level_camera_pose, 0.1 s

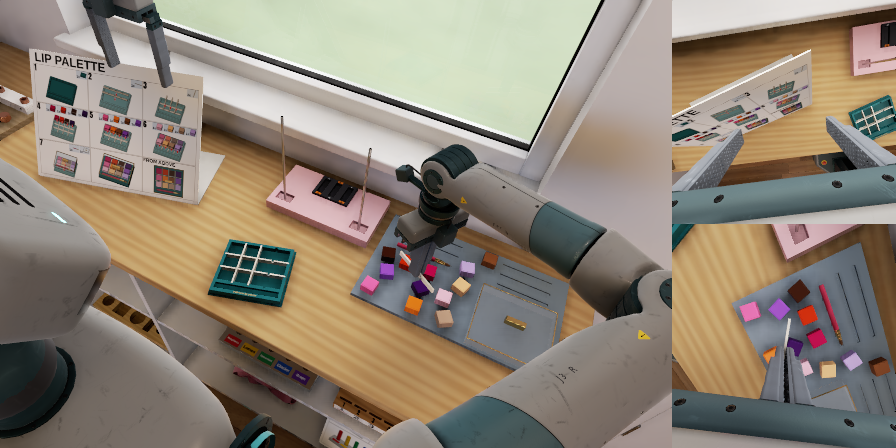R 206 716 512, 0 100 0, 86 0 51, 3. L -368 495 820, 0 100 0, 89 0 -45, 128. Base. Camera 813, 4 76 65, 100 -6 0
R551679378500600500586500551003 L408624455500600500589500455128 B500500500

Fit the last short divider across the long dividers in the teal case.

R534679380500600500593500536000
